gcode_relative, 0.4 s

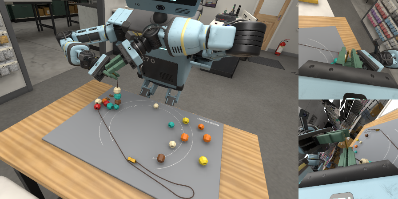R 445 -48 160, 28 96 1, 74 -21 -64, 4. L 474 -54 200, 57 -57 -60, -55 -80 24, 18. Base. Camera 961 307 475, -78 -29 -56, -42 90 11

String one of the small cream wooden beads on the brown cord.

T1 G91 G1 X0.0 Y0.0 Z0.0 A0.0 B0.0 C0.0 S0.2
T2 G91 G1 X-14.6 Y14.9 Z10.8 A1.0 B0.0 C-0.4 S41.6
